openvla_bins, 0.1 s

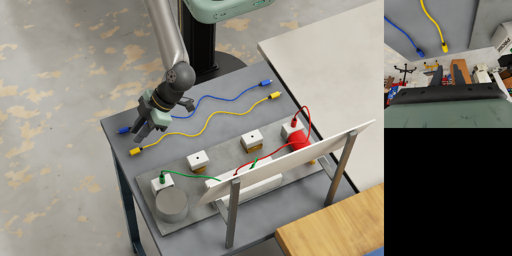R -153 17 1773, -55 67 50, 35 73 -59, 26. Camera 1566, 0 -56 -83

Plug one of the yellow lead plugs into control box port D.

127 132 132 130 121 128 59
